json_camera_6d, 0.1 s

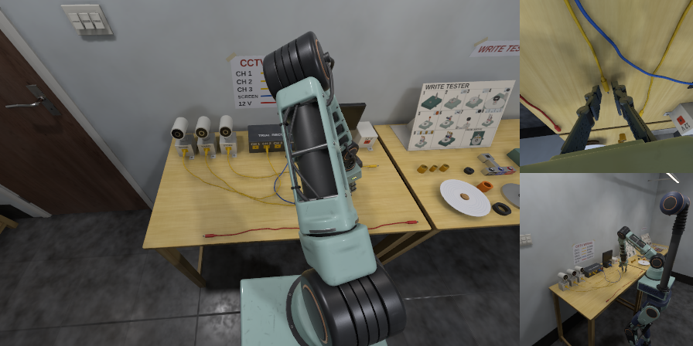R 364 50 856, 41 46 79, -30 -75 59, 24. Base. Camera 739, 0 -62 -79
{"arm": {"position": [0.364, 0.050, 0.856], "rotation": [-0.864, 0.473, 0.172, -0.296, -0.754, 0.586], "gripper": 0.024}, "base": [0.000, 0.000, 0.000]}

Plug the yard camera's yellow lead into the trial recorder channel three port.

{"arm": {"position": [0.364, 0.056, 0.863], "rotation": [-0.864, 0.473, 0.171, -0.297, -0.755, 0.584], "gripper": 0.024}, "base": [0.000, 0.000, 0.000]}
